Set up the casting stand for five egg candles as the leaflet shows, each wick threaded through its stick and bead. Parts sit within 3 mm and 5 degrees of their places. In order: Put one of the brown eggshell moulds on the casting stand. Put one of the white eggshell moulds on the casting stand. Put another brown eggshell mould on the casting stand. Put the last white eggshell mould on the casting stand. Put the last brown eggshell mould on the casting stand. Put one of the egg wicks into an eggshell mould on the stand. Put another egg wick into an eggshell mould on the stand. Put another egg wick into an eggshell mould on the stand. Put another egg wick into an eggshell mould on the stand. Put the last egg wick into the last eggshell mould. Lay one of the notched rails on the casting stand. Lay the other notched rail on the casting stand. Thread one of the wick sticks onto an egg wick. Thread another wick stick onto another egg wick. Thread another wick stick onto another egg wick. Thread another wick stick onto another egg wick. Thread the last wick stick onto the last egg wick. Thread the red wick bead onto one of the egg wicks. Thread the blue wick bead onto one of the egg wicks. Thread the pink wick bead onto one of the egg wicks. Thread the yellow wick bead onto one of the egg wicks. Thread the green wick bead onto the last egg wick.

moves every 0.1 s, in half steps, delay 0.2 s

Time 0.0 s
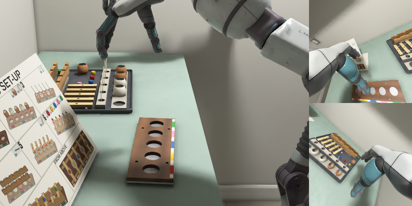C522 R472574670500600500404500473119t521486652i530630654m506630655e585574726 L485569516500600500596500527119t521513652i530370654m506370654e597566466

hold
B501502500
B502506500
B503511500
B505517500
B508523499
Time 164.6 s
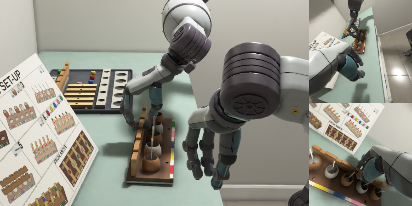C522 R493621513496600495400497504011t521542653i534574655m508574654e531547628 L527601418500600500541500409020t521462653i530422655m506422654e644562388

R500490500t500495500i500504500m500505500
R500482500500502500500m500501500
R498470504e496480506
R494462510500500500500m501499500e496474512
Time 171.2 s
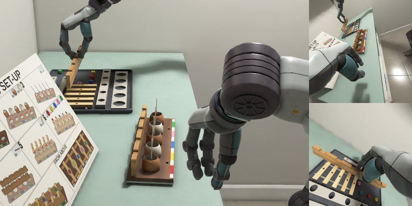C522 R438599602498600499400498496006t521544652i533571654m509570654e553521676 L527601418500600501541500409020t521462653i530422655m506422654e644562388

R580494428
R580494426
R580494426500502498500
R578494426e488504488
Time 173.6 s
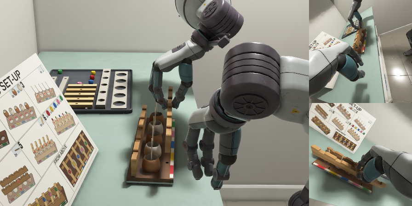C522 R512608512496600495400496504006t521544652i533570654m509570654e529541627 L527601418500600500541500409020t521462653i530422655m506422654e644562388

R500520500
R500512500
R500506500
R500506500
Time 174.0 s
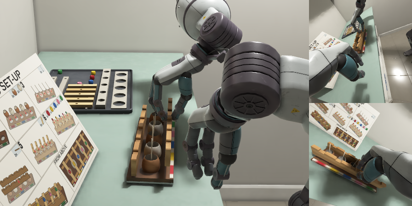C522 R512615512496600495400496504006t521544652i533570654m509570654e530544627 L527601418500600500541500409020t521462653i530422655m506422654e644562388

hold
hold
R502500500
hold
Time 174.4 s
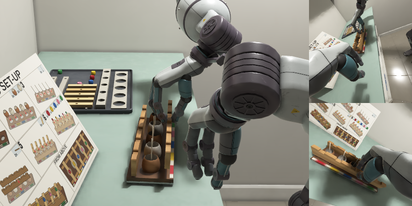C522 R511616512496600495400496504006t521544652i533570654m509570654e530545627 L527601418500600500541500409020t521462653i530422655m506422654e644562388

R500500500
hold
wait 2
R498502500500500496500
R498508500502502494500
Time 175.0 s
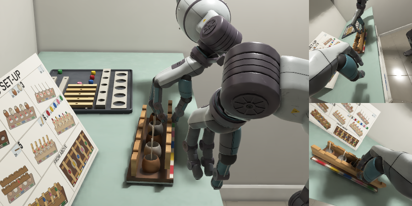C522 R512616512496600495400496504006t521544652i533570654m509570654e530545627 L527601418500600500541500409020t521462653i530422655m506422654e644562388

R498514500
R498518500500500498500
R498518500500500498500e500500498
R500514500
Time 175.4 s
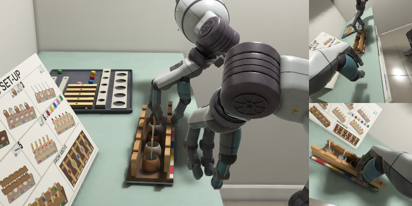C522 R511618512499600496400499505006t521544652i533570654m509570654e531546627 L527601418500600500541500409020t521462653i530422655m506422654e644562388

R500508500
R502508500
hold
hold
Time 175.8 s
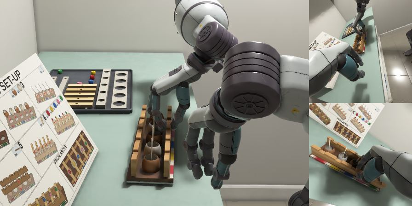C522 R511621512500600496400500505006t521544652i533570654m509570654e531546626 L527601418500600500541500409020t521462653i530422655m506422654e644562388

hold
R500504500t501510497i499494498m500495498
Rt501500500i500499500m500499500
Rt500499500i500501500m500501500
hold
R500502500500498500500t500500499i500501500m500501500
Ri500501500m500501500
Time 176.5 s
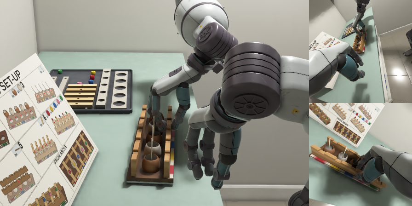C522 R511621512500600496400500505010t521541653i534572654m509572654e531546626 L527601418500600500541500409020t521462653i530422655m506422654e644562388

Rt500496500i500505500m500505500
R500498500t500496500m500504500
R500492500
R500482500500502500500t500499501i500502500m500503500
